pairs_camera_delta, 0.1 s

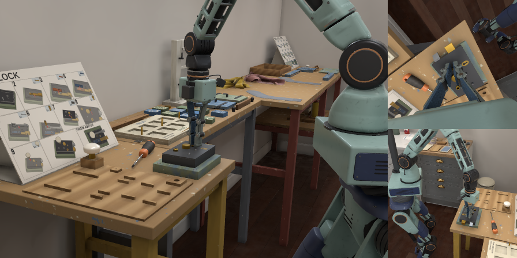R 5 31 1353, -4 97 24, 74 19 -65, 8. Base. Camera 429, 4 -97 -25

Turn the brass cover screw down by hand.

position x=+0 y=+2 z=-3 rotation rx=-0.8 ry=+22.8 rz=+5.8 grip=-3 | base forward=+0 left=+0 turn_left=+0.0
